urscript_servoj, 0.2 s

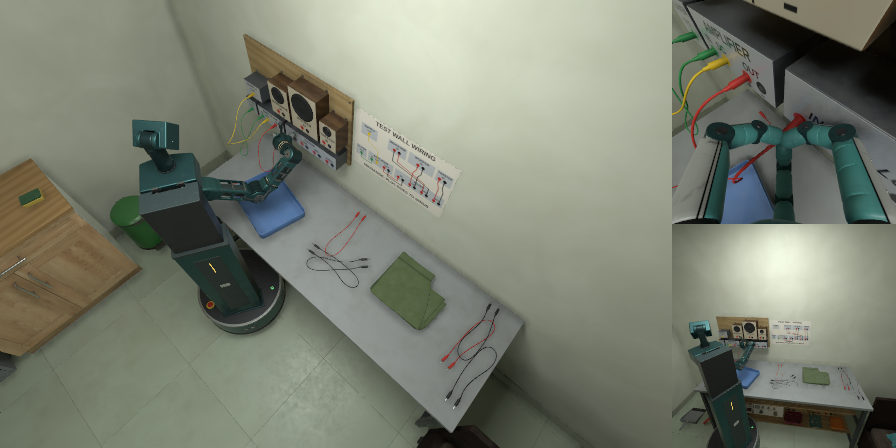R joints 83 48 88 91 -105 87, 355 -480 290, 80 -24 -56, -51 -77 -39, 1, tips 0 -10 137, 5 3 134, -9 5 137. Torso joints 555. Base. Camera -979 -355 1620, 50 -14 -86, -29 -96 0
servoj([1.4540, 0.8362, 1.5293, 1.5908, -1.8380, 1.5138])
rq_move(254)
set_thumb([0.000, -0.010, 0.137])
set_index([0.005, 0.003, 0.134])
set_middle([-0.009, 0.005, 0.137])
set_torso([0.555])
set_base([0.000, 0.000, 0.0000])

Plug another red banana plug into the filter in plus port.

servoj([1.4471, 0.8479, 1.4915, 1.5736, -1.8260, 1.4827])
rq_move(234)
set_thumb([0.000, 0.011, 0.120])
set_index([-0.014, -0.008, 0.114])
set_middle([0.015, -0.009, 0.111])
set_base([0.000, 0.000, -0.0003])
